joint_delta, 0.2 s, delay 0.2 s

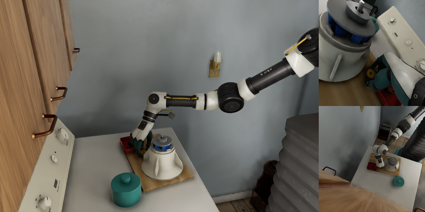R joints 34 31 53 57 -71 -61, 537 -438 27, 0 0 -100, 79 61 0, 20, tips 15 23 124, 15 72 125, 6 43 74, -10 41 67, -21 39 60. Torso joints 459. Base. Camera 693 428 634, -23 -88 -40, -97 26 0

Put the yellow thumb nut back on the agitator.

R500500500500500500490t500506500i500491500m500500499r500500500l500500500 B500500500
